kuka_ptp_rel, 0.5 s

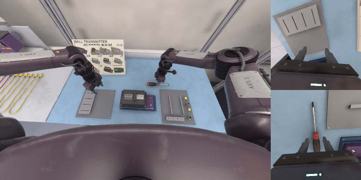R joints 86 25 -119 65 -57 11 45, 570 -190 44, 0 6 -100, -100 2 0, 48. L joints 102 54 -122 107 -67 1 27, 447 264 135, 0 0 -100, 91 -41 0, 64. Torso joints 865. Base. Head 0 60. Camera 123 1 692, 49 0 -87, 0 -100 0

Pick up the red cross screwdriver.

R: PTP_REL {A1 -4.19, A2 -2.01, A3 -0.40, A4 -4.51, A5 2.94, A6 -0.73, A7 -0.81}
L: PTP_REL {A1 0.02, A2 0.06, A3 -0.01, A4 0.10, A5 0.00, A6 -0.05, A7 0.04}
